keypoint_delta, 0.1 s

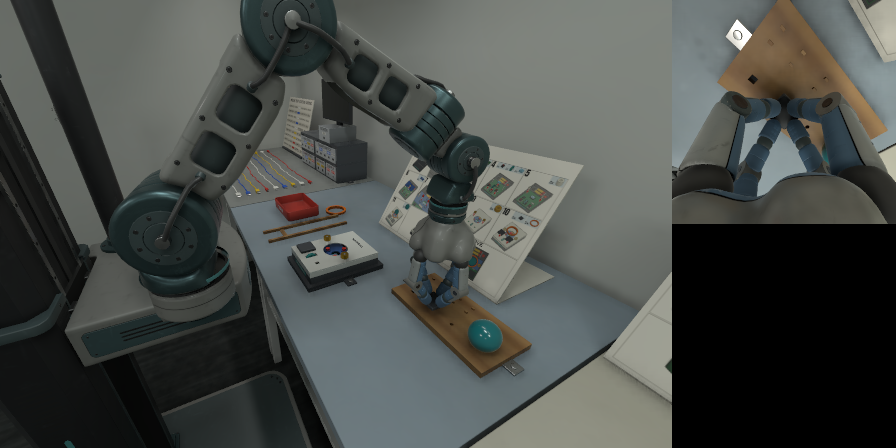R 178 376 455, 0 100 0, 44 0 -90, 18, tips 0 -18 157, 19 0 158, 0 19 158, -18 0 158. Base. Camera 1224, -1 45 90, 100 2 0

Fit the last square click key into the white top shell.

R496492502506500487492500514t500507497i489500495m500489495r511500495 B500500500
